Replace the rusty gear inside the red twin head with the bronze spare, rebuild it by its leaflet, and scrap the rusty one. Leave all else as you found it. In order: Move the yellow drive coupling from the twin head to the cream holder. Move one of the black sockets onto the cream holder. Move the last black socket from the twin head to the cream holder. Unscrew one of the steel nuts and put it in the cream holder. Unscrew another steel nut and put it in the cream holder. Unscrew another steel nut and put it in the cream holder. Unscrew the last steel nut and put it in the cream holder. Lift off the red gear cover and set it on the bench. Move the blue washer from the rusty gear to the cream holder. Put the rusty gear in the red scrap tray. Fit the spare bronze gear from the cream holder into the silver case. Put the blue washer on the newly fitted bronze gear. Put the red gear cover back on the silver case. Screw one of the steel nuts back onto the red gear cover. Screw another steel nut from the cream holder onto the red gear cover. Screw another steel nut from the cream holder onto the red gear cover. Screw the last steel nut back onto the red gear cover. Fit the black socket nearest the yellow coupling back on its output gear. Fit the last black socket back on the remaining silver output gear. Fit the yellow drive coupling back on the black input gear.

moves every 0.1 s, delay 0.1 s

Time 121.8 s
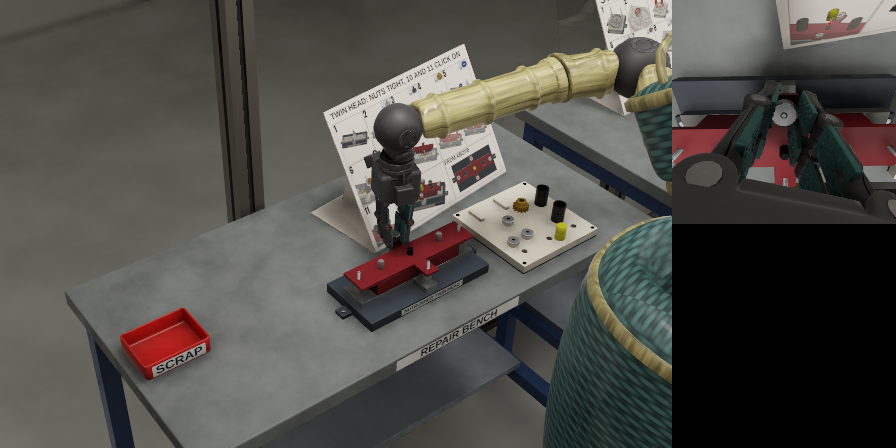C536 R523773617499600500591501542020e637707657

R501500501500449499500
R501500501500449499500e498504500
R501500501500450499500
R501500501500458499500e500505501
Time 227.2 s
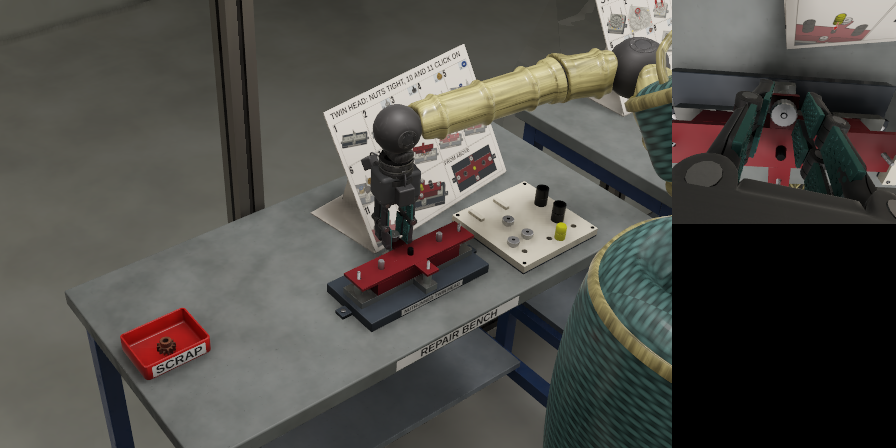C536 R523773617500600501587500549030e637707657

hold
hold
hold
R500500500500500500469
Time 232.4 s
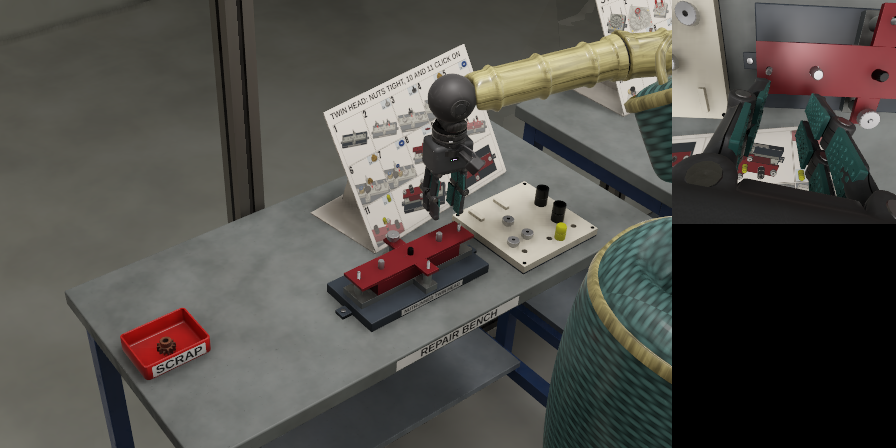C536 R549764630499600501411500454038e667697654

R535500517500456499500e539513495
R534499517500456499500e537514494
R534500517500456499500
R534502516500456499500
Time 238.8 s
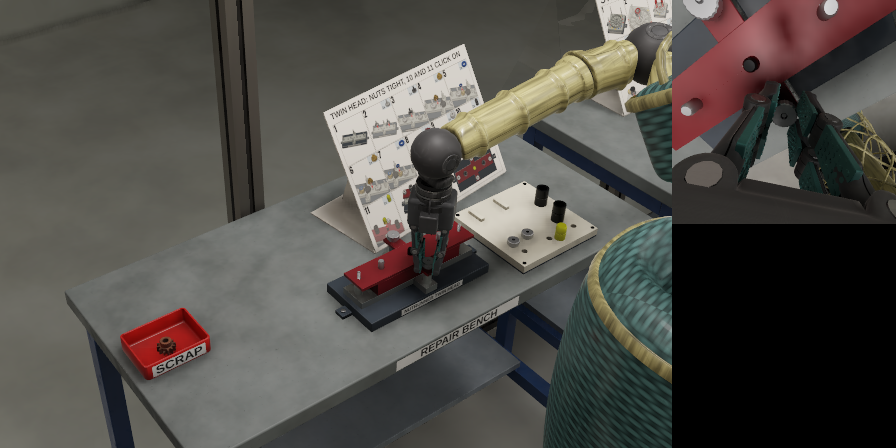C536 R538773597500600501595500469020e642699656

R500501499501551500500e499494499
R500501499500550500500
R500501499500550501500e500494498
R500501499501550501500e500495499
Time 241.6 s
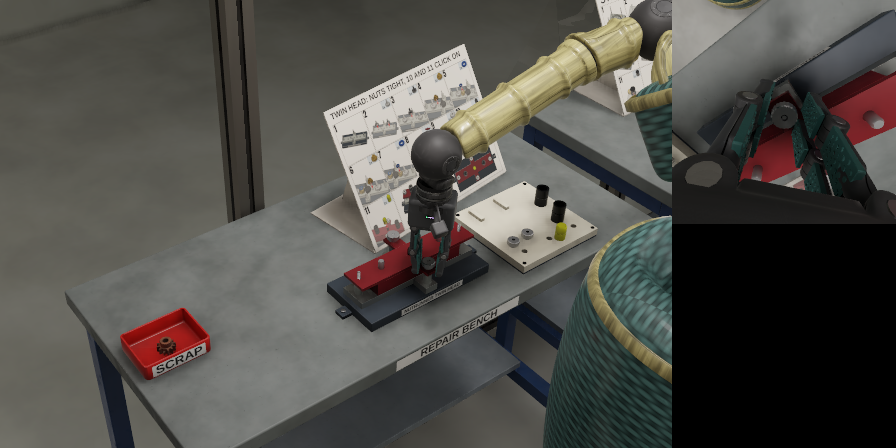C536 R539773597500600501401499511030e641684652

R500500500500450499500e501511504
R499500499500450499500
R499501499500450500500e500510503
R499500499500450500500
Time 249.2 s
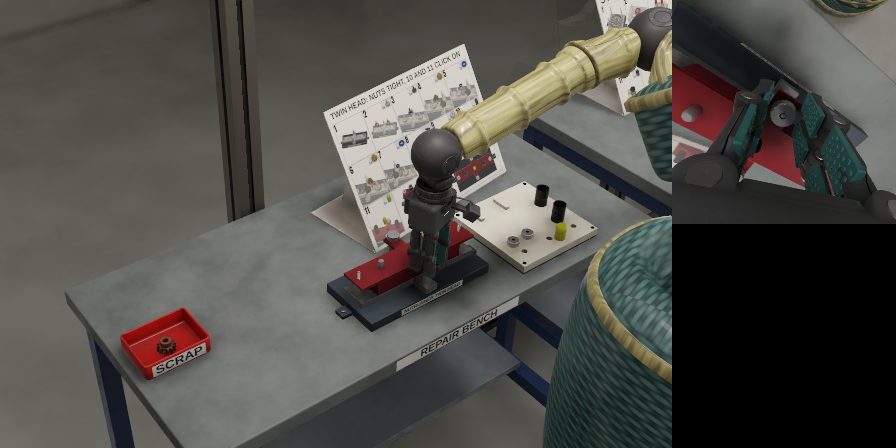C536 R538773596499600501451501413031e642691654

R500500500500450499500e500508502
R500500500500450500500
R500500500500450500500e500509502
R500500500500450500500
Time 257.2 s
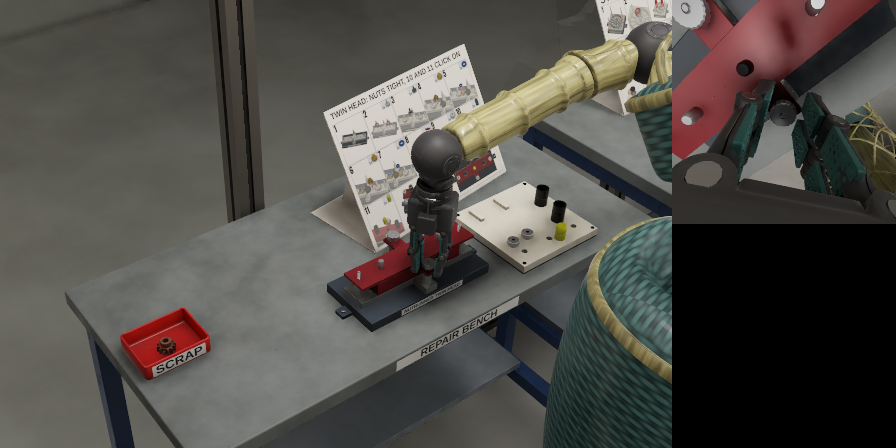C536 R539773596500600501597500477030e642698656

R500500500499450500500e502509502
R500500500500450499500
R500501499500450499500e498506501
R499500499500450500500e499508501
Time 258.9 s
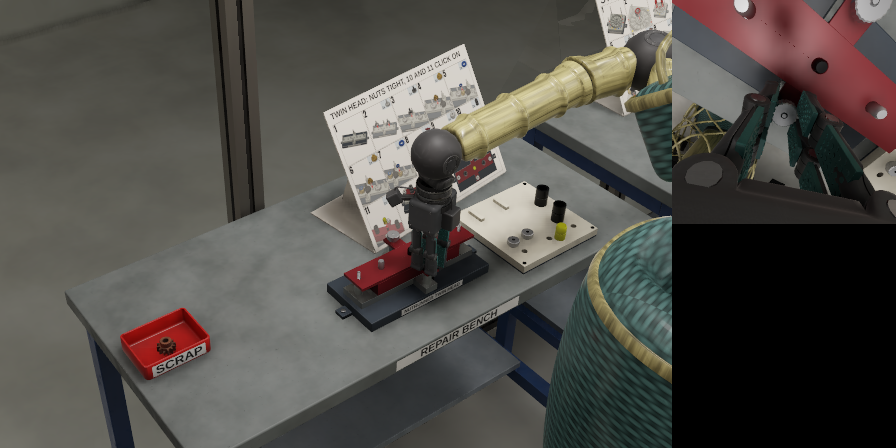C536 R538773596500600501557499582021e642703657

R500500499500541500500e501497500
R500500499501549500500e499494499
R500500499501550501500e501493499
R500500499501550501500e500494499
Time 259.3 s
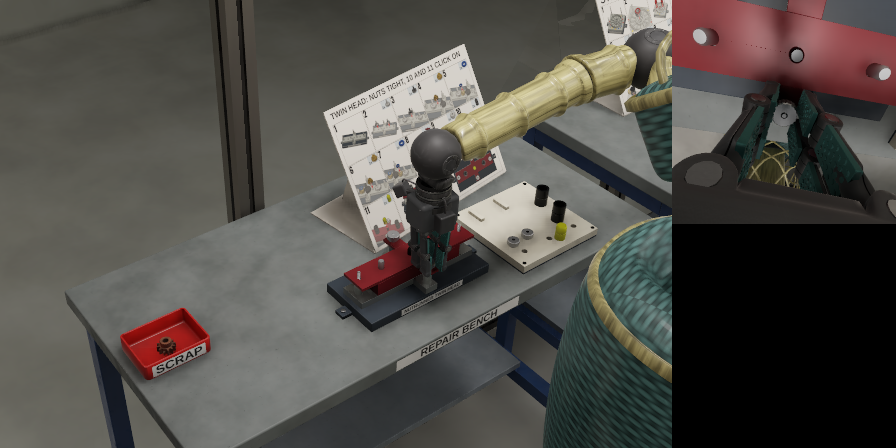C536 R538773596500600501590500543020e642702657

R500500499500550500500
R500500499500550500500e500494499
R500500499500551501500
R500500499500551501500e501496499
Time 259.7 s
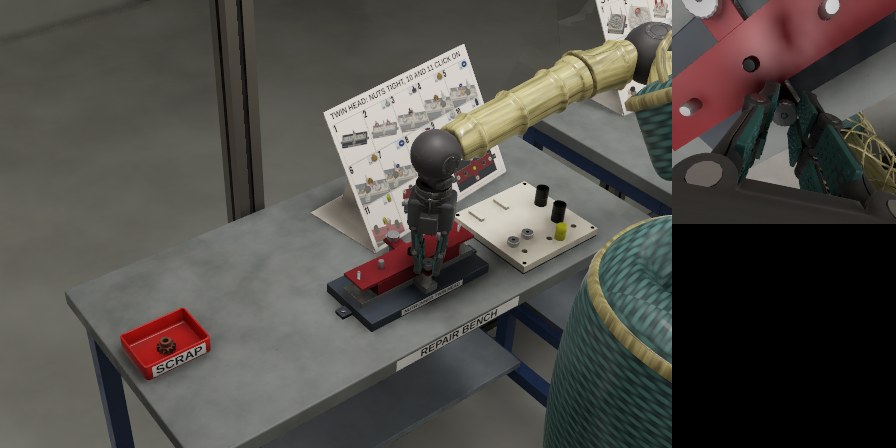C536 R538773596500600501595500469020e642699656

R500500499500550500500
R500499499501550500500e500494499
R500499499501551500500
R500499499501551501500e500493498
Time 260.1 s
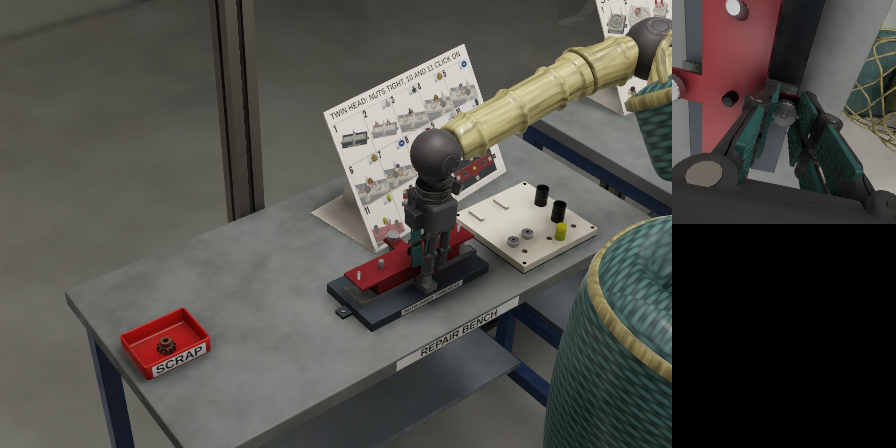C536 R538773597500600501547501412020e642696655

R500499499501550501500
R500499499500550501500e501492498
R500499498500551500500e500494499
R500499498500551500500
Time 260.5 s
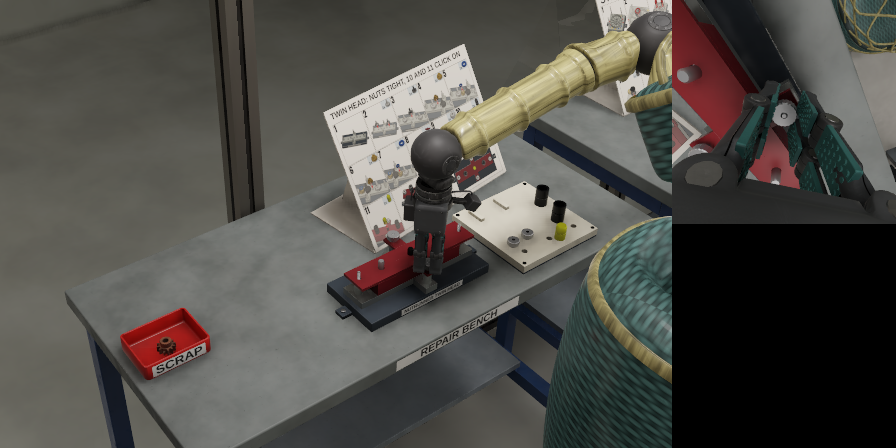C536 R538773597500600501474501404020e642692654

R500499498500550500500e498491497
R500499498500550500500e500493498
R500499498500551501500e499492497
R500499498501551501500e499490497
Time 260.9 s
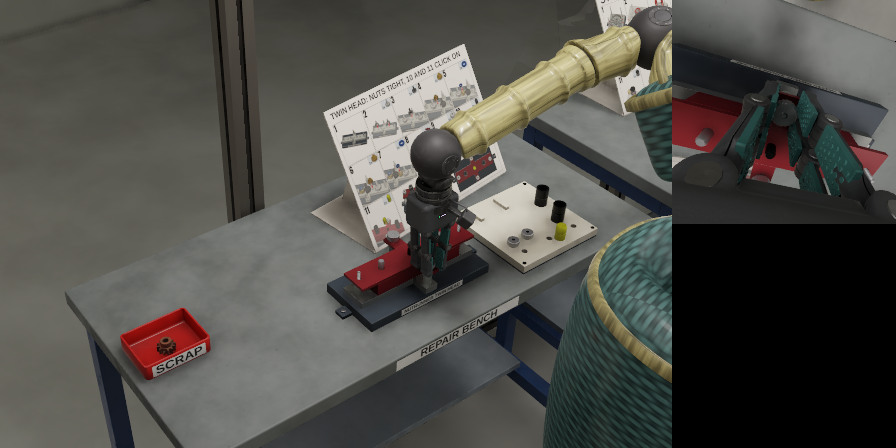C536 R538773597500600501415500448020e642689653

R500499498500549500500
R500499498500541500500e499492497
R500499498500531500500
R500499498500517500500
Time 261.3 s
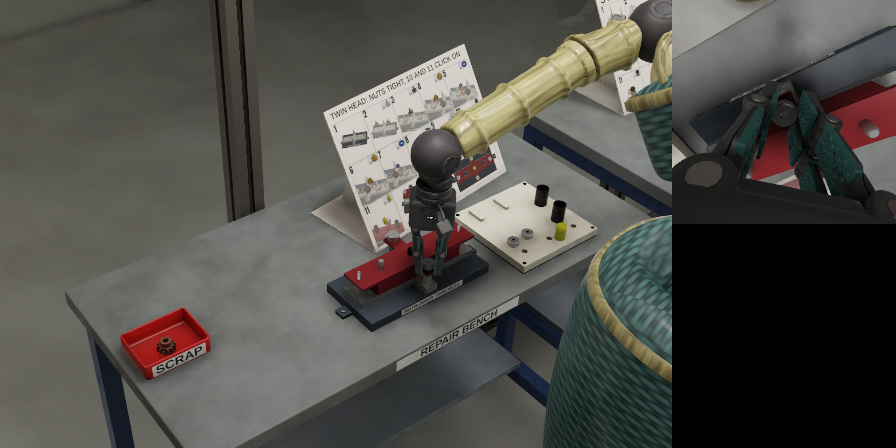C536 R538773597500600501401500515020e641685652

hold
hold
R500498498499501500518
hold
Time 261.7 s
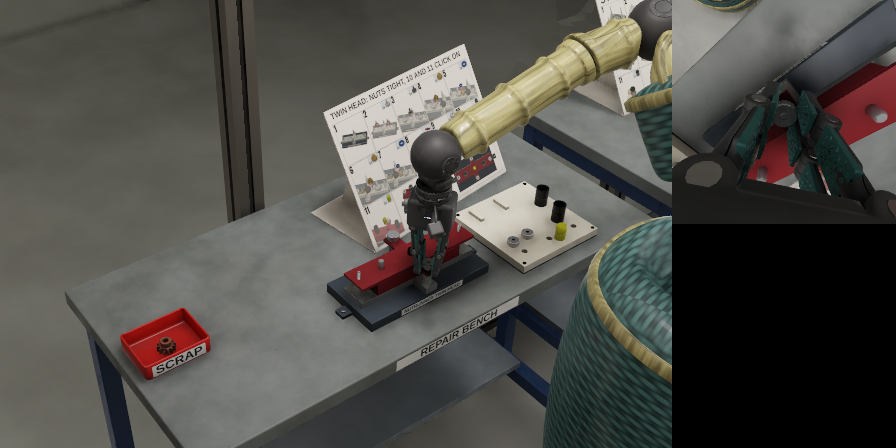C536 R538774597500600501404500528020e641684652

R500498499500501500500
hold
hold
R500494500
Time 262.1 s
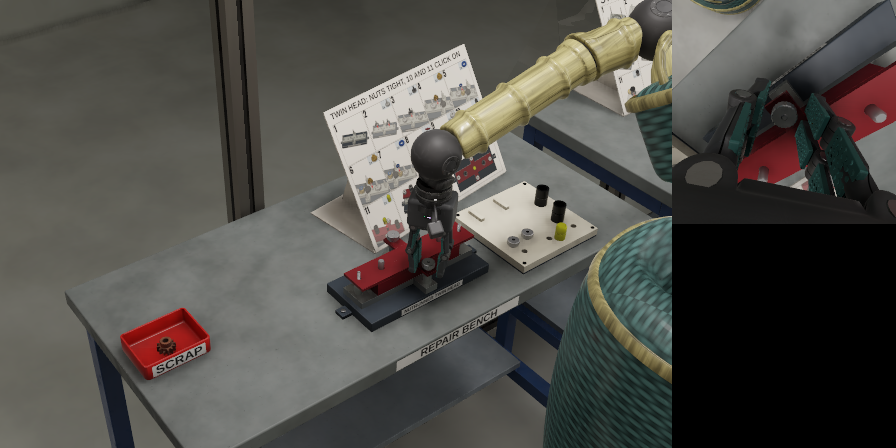C536 R539773596500600501404500529038e641684652

R500485500e504496499
R505481504500493500500e514498501
R514483510500481500500e524502502
R523487517500470500500e535507503
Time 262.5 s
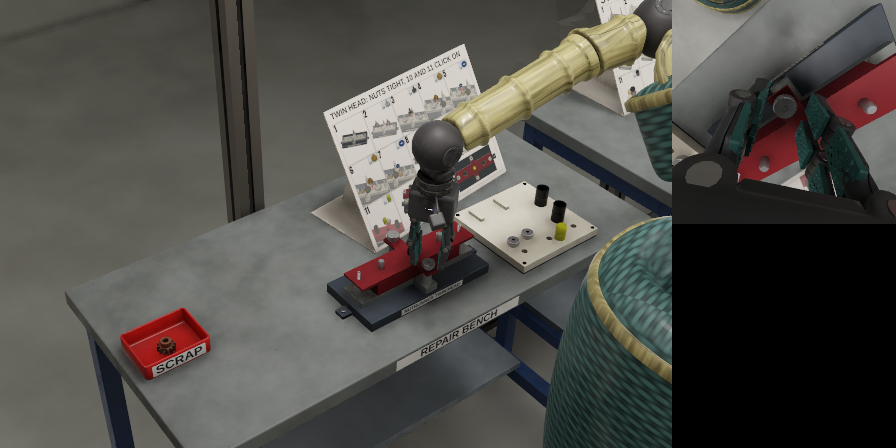C536 R539768597500600501403500525038e644683651

R531493523500462500500e544514504
R534497526500457499500e547517503
R534499526500457499500e546519501
R533500525500457499500e545519499
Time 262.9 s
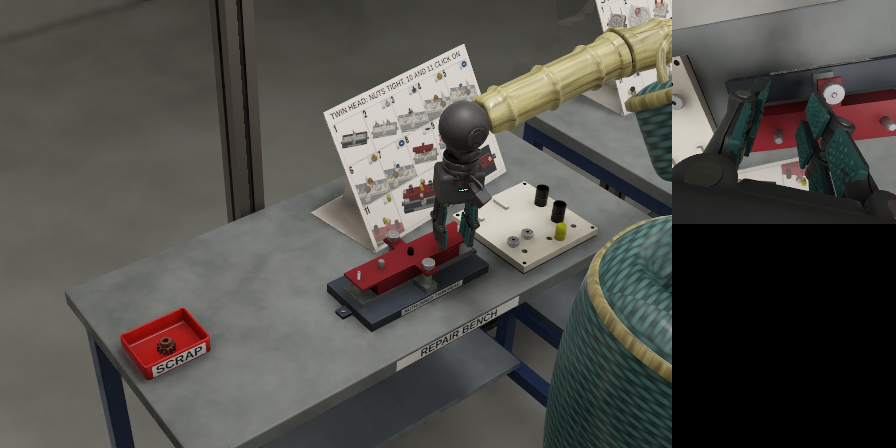C536 R552764606499600501404500472038e662688653

R533500525500458499500e544518497
R533500525500458499500e544518495
R533501525500458499500e542518493
R533501525501458499500e542520492
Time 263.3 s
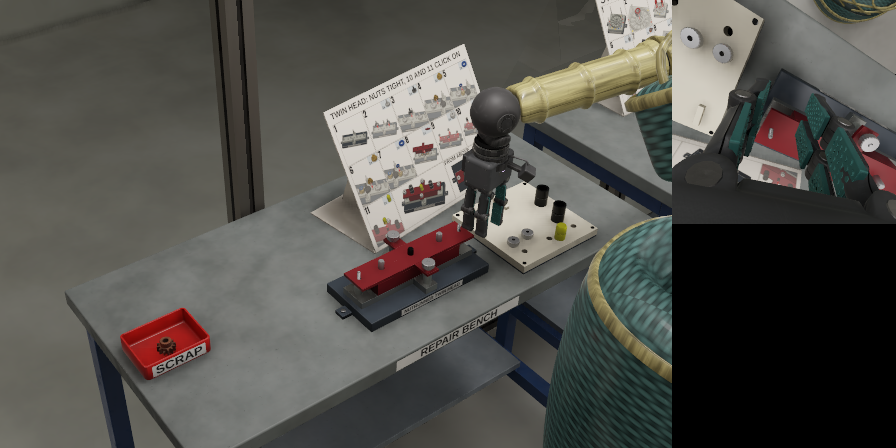C536 R566764618499600500440500420038e682697651

R532500524501458499500
R532502523500459499500
R530507522500459499500
R528511521500458499500
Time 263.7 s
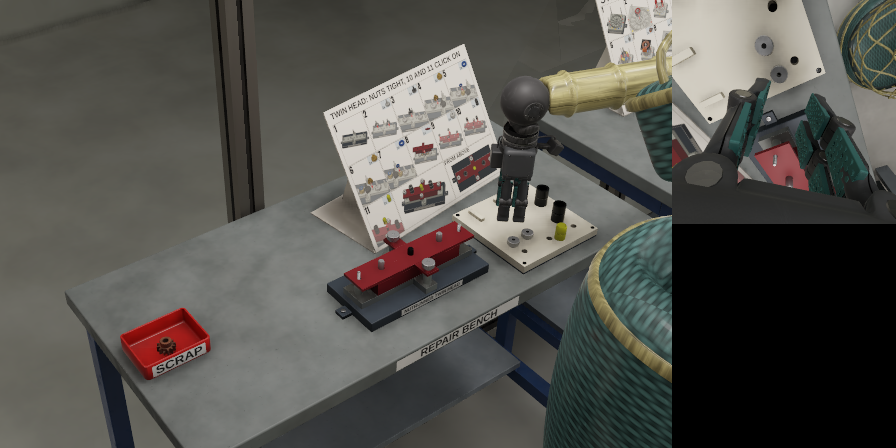C536 R581765628499600501500501400038e701705647

R521517517500461500500
R513524511500468500500e513517495
R507520505501479499500
R503509501501491499500
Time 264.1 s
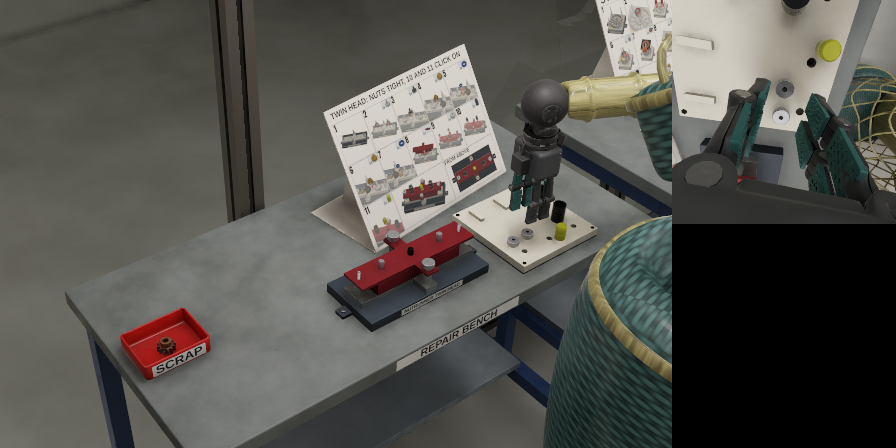C536 R590772636499600500554501416038e711712642

hold
hold
R499502499
R499517500
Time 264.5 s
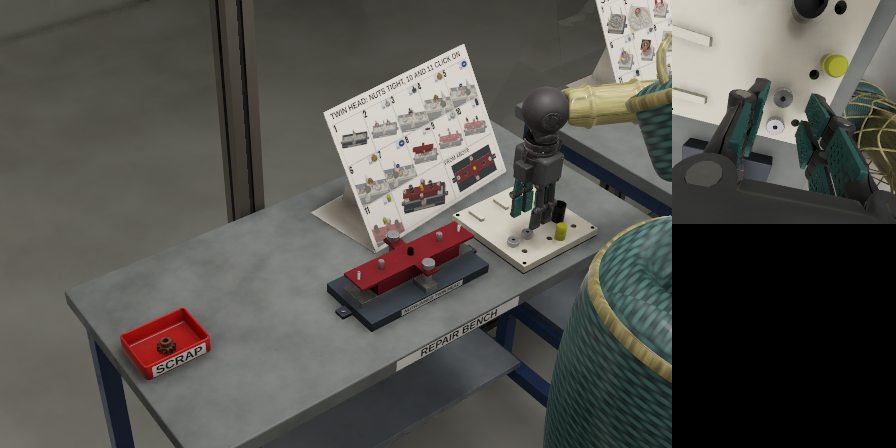C536 R591775636500600501560501420038e712713642

R499531500
R499527499
R500514499
R500505499
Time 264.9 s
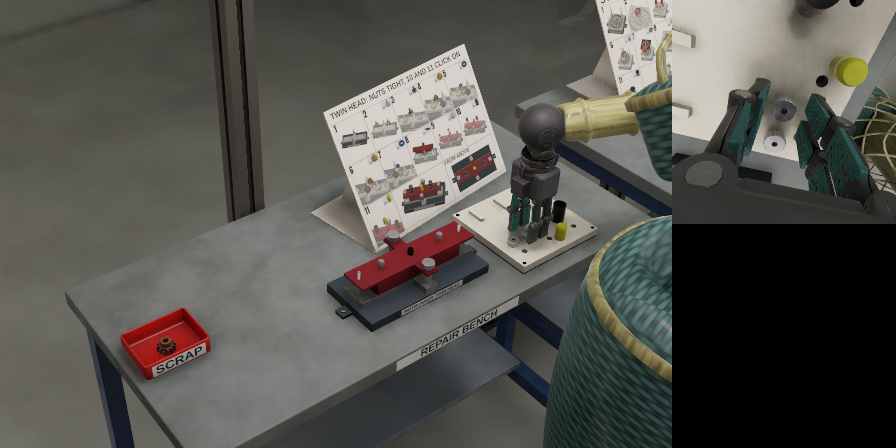C536 R591784636500600501560500420038e711715643

R500501499
hold
hold
R500499500500500500462
hold
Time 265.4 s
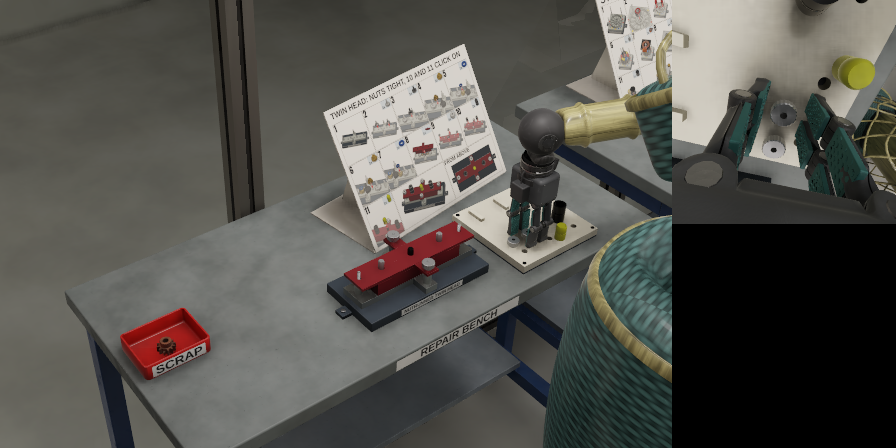C536 R591786636500600501560501420038e711715643

hold
hold
hold
hold
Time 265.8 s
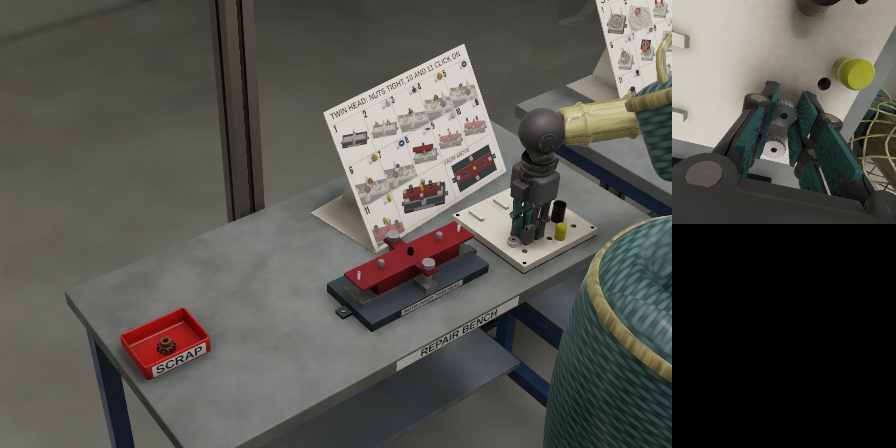C536 R591786636500600501560501420020e711715643

R499494499
R499484499
R499475499500494500500
R497471499500483500500
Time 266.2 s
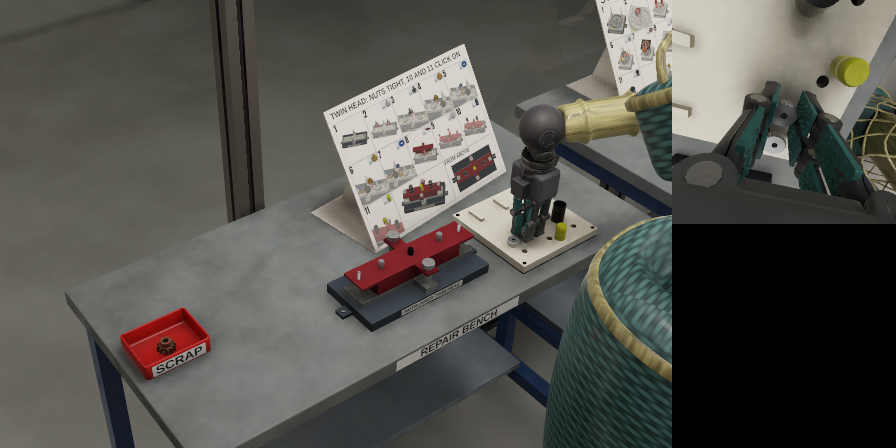C536 R591783636500600501560501420020e711714643

R493470498500469500500e494493502
R487471496500456500500e487492505
R480475493499449499500e479488509
R474481491499448499500e472485511
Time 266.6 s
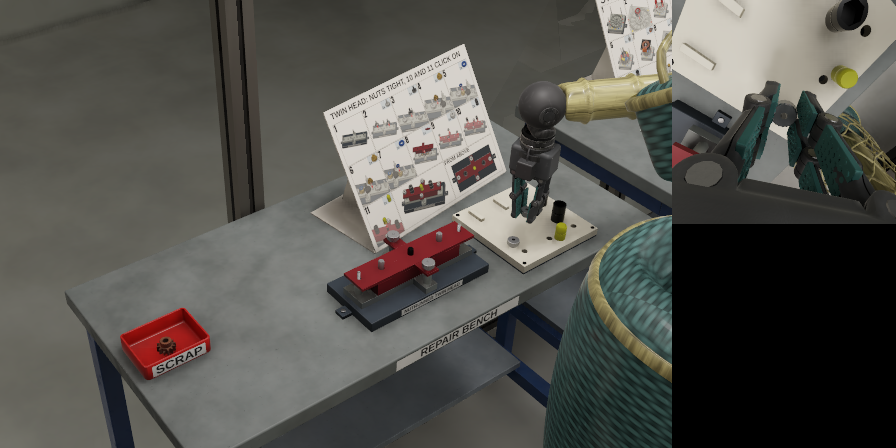C536 R588770635499600501589501454020e709711644

R469488491500447500500e468487512
R467495490500446500500e465488512
R466499489500447500500e463491512
R464500489500447501500e462494511
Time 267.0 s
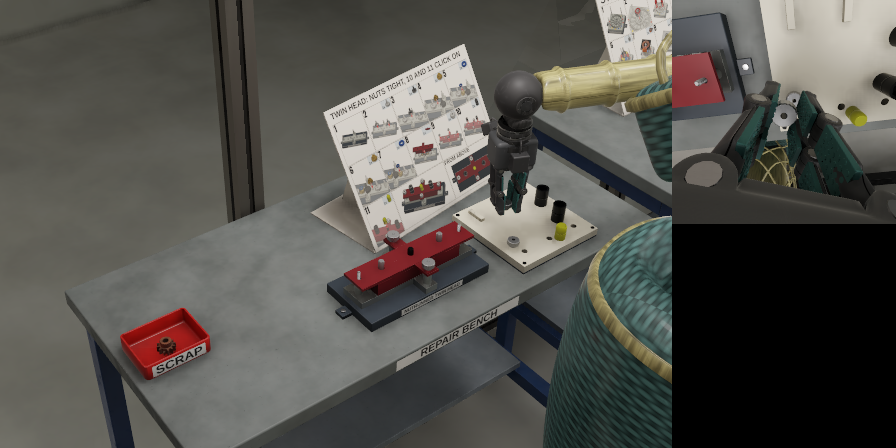C536 R576764632500600501595499532020e695705649

R464501488499446501500e462495510
R467503489499446500500e465497509
R473505491500453500500e469498506
R482507494500464500500e479501504
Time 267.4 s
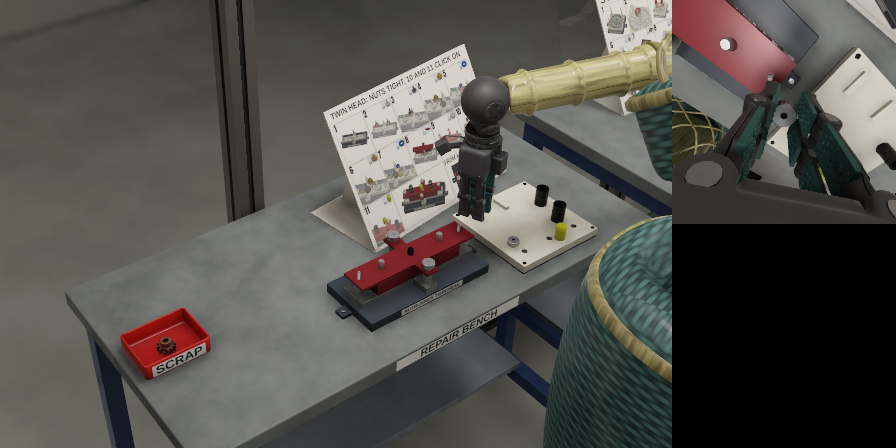C536 R560765627500600501541499591020e678702654

R490509496500477501500e490506503
R497510498500490501500e498506502
R500511499
R500513500
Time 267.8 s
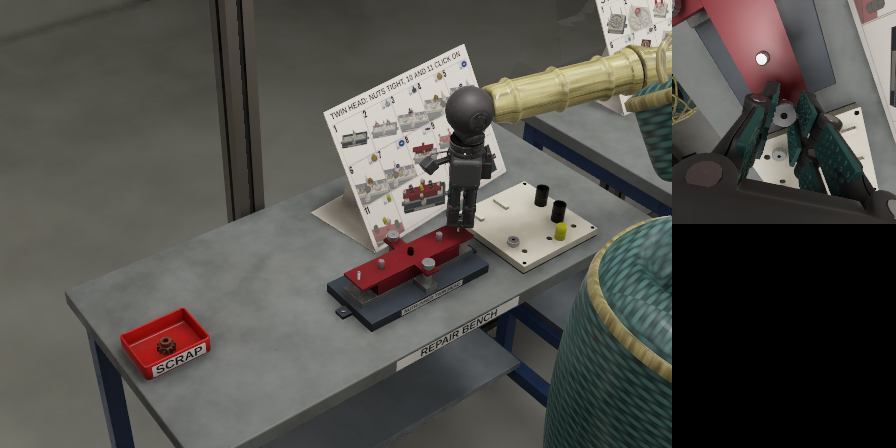C536 R555769625500600501505499600020e672704655

R500512500
R500506499
R501503499
hold
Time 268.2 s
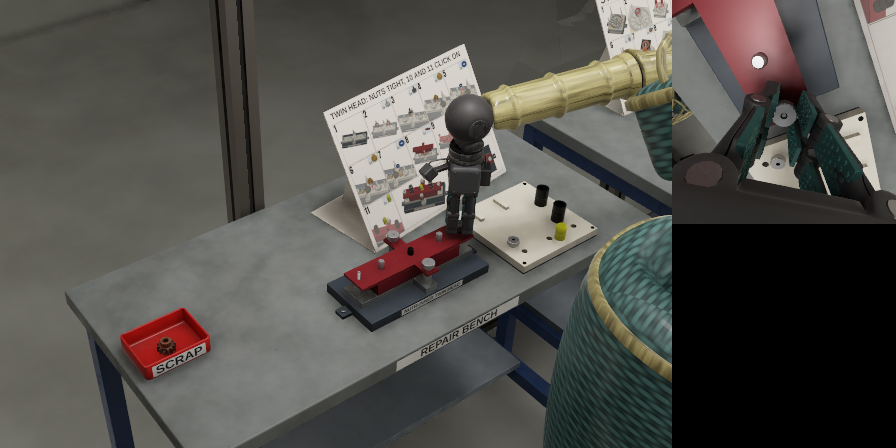C536 R555772625499600501505499600020e672705655

hold
R501503499500521500500
R501503499500543500500e501500500
R501503499500550500500
R501503499500550500500e499497499
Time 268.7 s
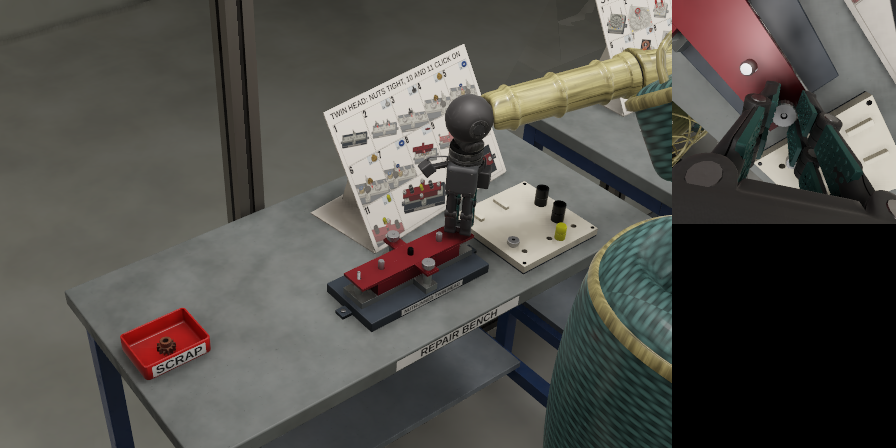C536 R555773625499600501535499593020e672704655

R501503499500551500500
R501503499500552500500e501500500
R501503499500551500500
R500503499500551500500e500498500
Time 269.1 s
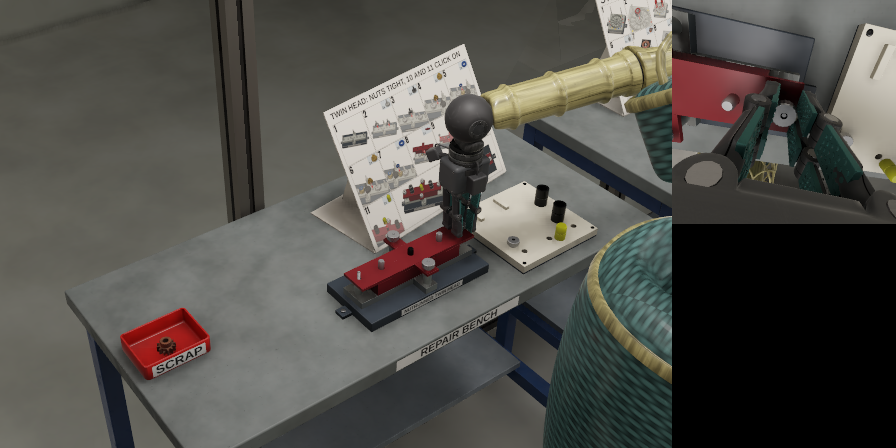C536 R555773625500600501590500543020e672703655

R500503499501551500500
R500503499501551500500e500498500
R500503499501551500500
R500503499500551500500
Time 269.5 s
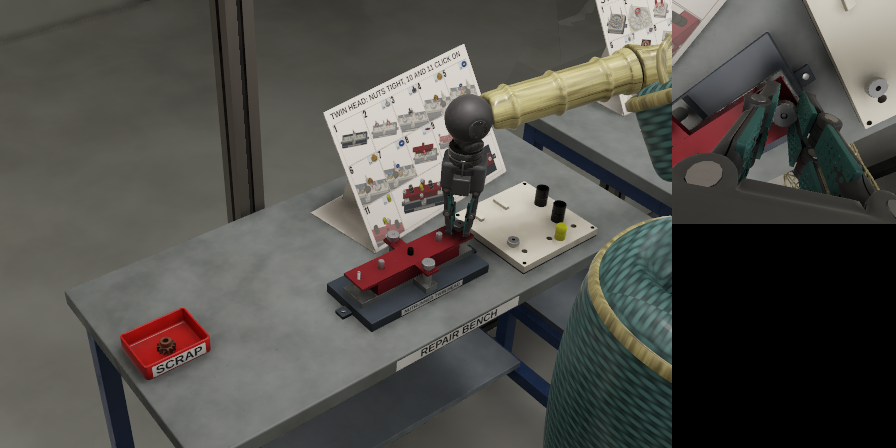C536 R555773625500600501595500469020e671701655

R500503499500551501500e501497499
R500503499501551500500
R500502499500551500500e501499500
R500502499500551500500
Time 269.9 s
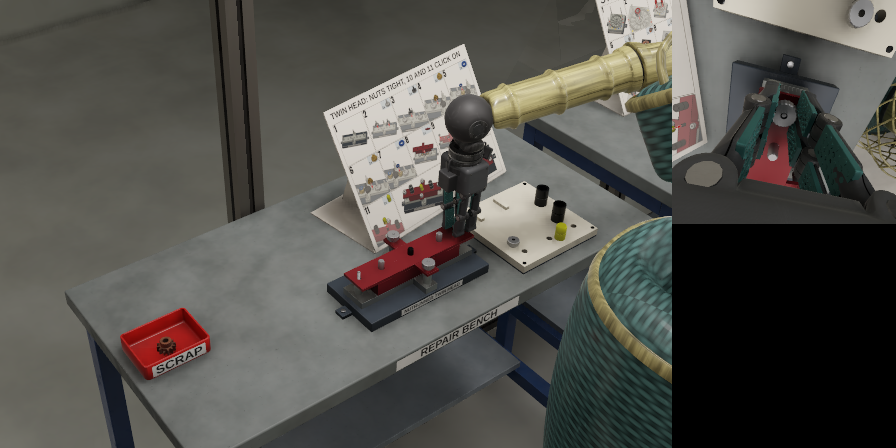C536 R555773625500600501548501412020e671699654

R500502499501551500500e501497500
R500502499501551501500
R500502499501551501500e500496499
R500502499500551500500
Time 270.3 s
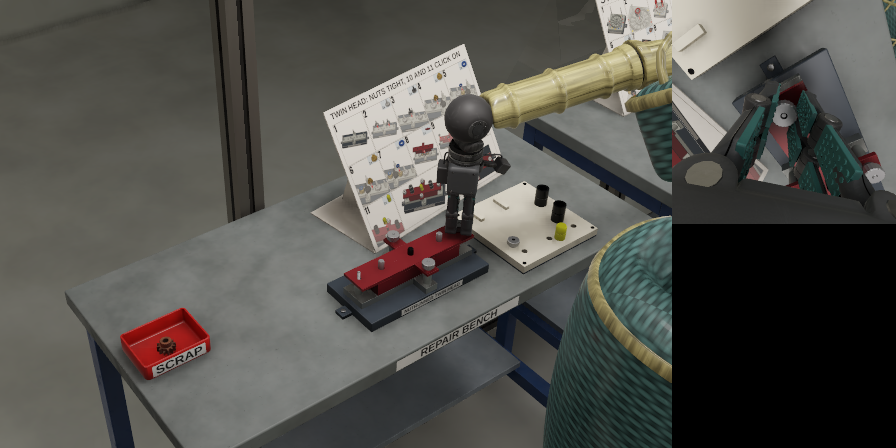C536 R555773625500600501474501403020e671697654

R500502499500551500500e499496499
R500502499500551500500
R500502499500551500500e498496499
R500502499500551500500
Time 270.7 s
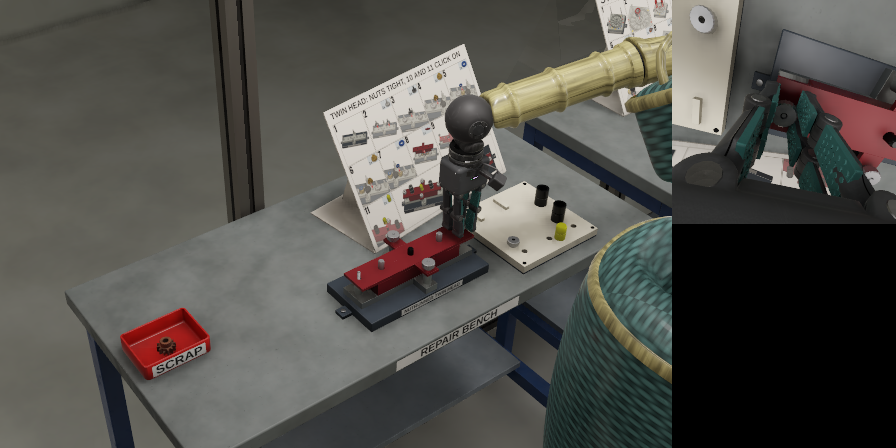C536 R555773625500600501415500448020e671695653

R500502499500551500500e499496499
R500502499500551500500
R500502499500551501500e500497499
R500502499501551500500
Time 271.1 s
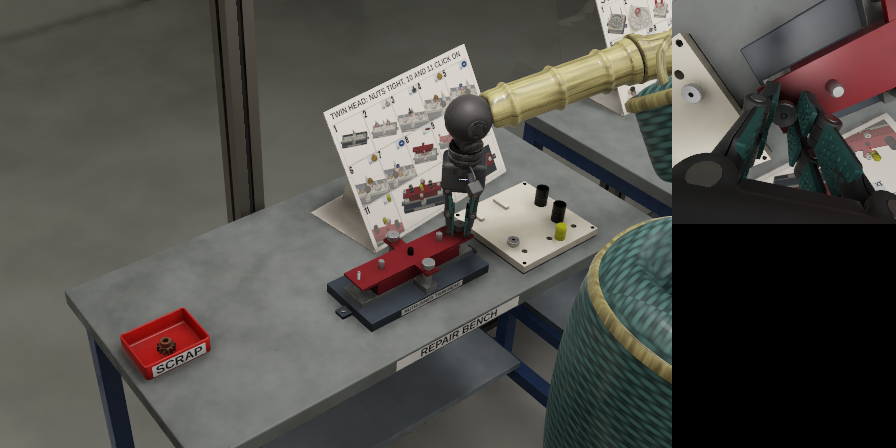C536 R555773625500600501402500521020e670692653

R500502499501541500500e500498500
R500502499500522500500
hold
hold
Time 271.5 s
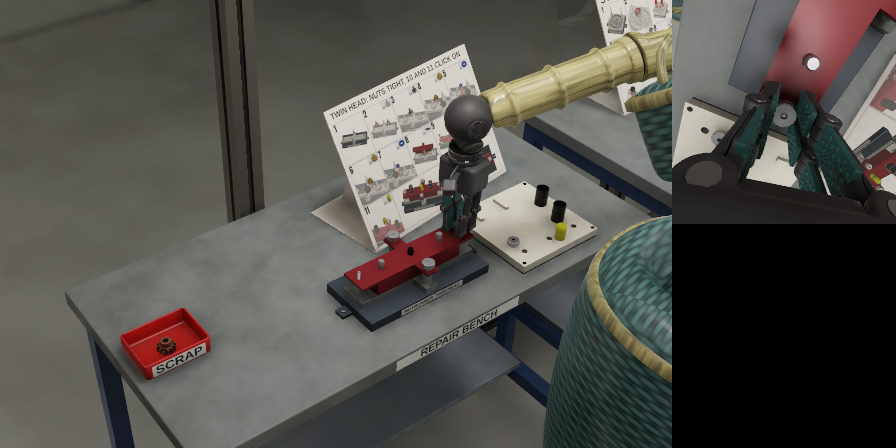C536 R555773625500600501429500570020e670691652

R500502499500500500511
hold
hold
hold
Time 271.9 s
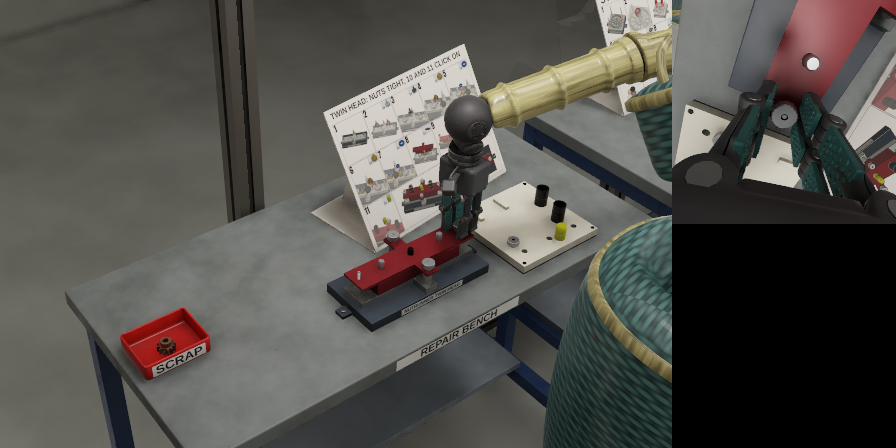C536 R555773625500600501429500570031e670691653

R500499499500498500500
R500499499500481500500
R499499500500462500500e501504501
R499500500500452500500
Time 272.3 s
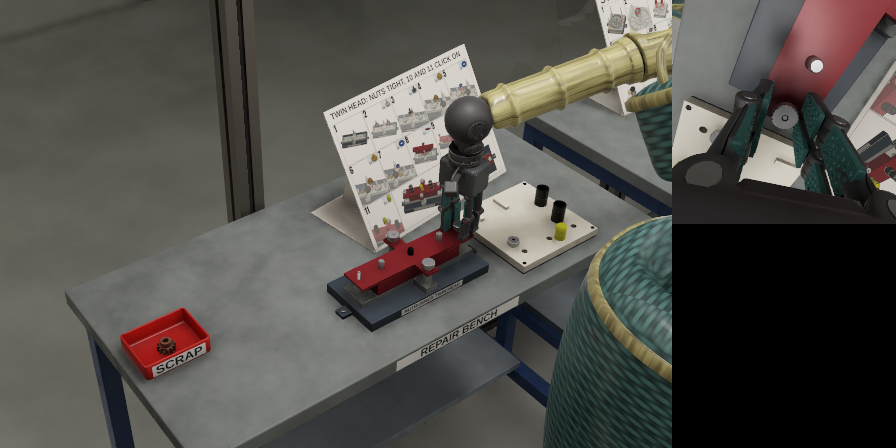C536 R555773625500600501421500561031e670691652

R500500500500450500500e501506501
R500500499500450500500
R500500499500450500500e502508502
R500500500500450499500
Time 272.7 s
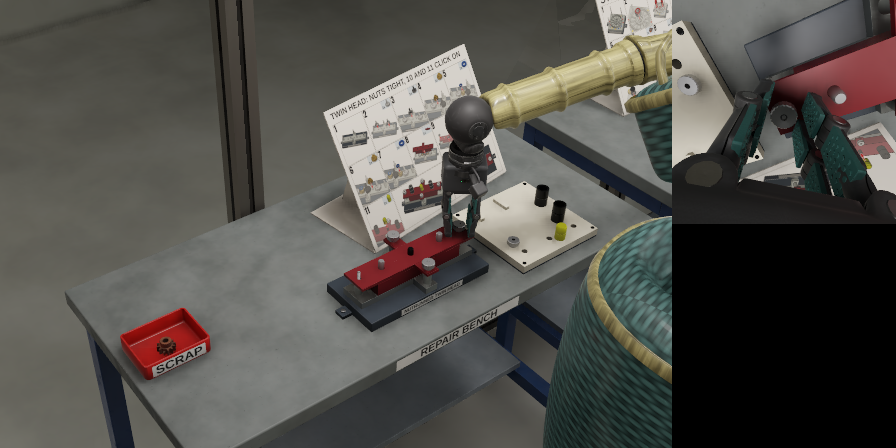C536 R555773625499600501400500492031e671693653

R500500500500450499500e499504501
R500500499500450500500
R500500499500450500500e502508502
R500500500500450500500
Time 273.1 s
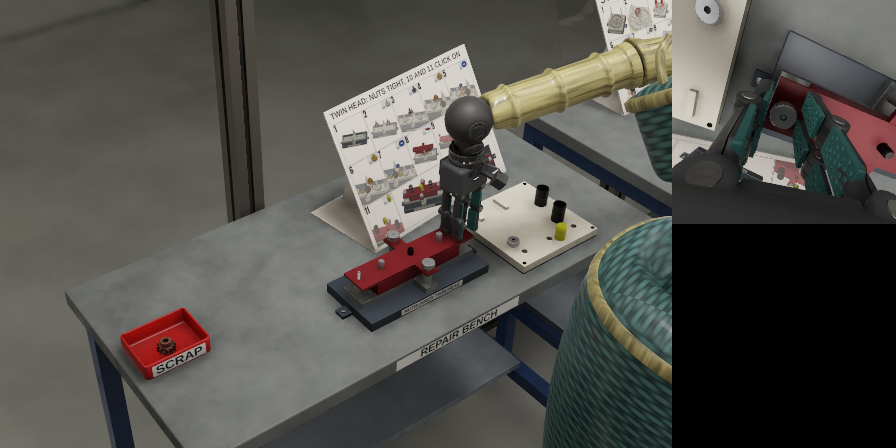C536 R555773625500600501434501425031e671696653

R500500500500451499500e500504501
R500500500500451499500
R500500499500450500500e500507501
R500500499500450500500
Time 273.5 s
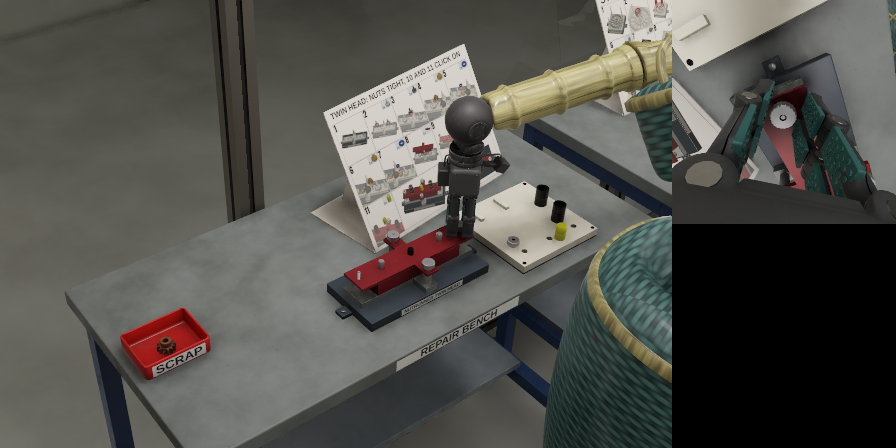C536 R555773625500600501503501400031e671698654

R500500500500450499500e499504501
R499499500500450499500
R499500499499450500500e501506501
R500500499499450500500
